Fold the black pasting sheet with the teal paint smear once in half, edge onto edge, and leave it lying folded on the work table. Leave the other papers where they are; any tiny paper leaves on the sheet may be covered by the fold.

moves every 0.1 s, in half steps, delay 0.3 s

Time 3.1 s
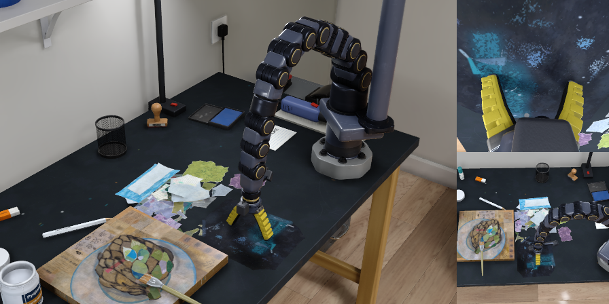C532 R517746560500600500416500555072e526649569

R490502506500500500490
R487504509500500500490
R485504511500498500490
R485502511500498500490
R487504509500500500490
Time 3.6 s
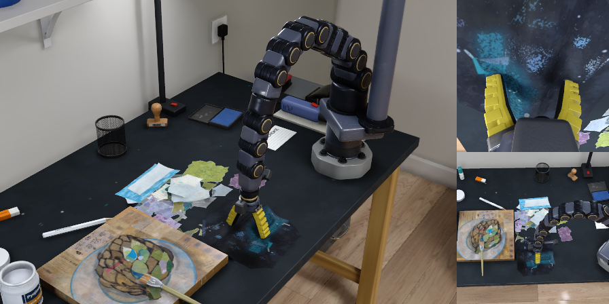C532 R516745561500600500416500555065e525648570

R489502510500500500490
R490502508500500500490
R490498508502500500490
R490494508502500500490
R488486507500500500490
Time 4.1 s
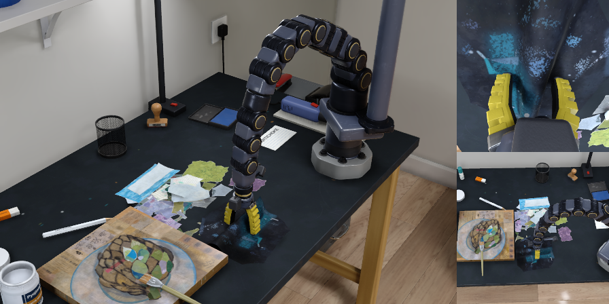C532 R512744563500600499416500554047e523647573

R488482507500500500490
R492488506500500500490
R498496501
hold
hold
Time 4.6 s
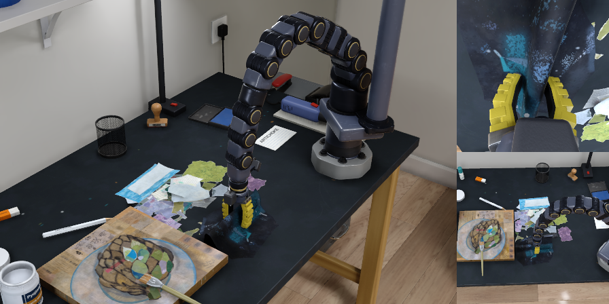C532 R509742565500600500416500554027e521645575

R498488501
R495474503
R492468508
R491470512
R499474520
R508474525
